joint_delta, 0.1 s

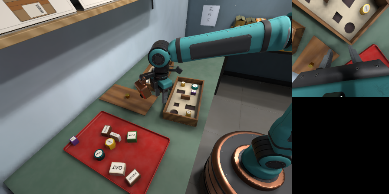R joints 3 -1 103 0 78 -43, 642 -30 115, 0 -1 -100, -64 77 0, 50. Base. Camera 574 490 584, 20 -72 -66, -98 -20 -7

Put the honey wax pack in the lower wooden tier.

R452541456504501537500 B500500500
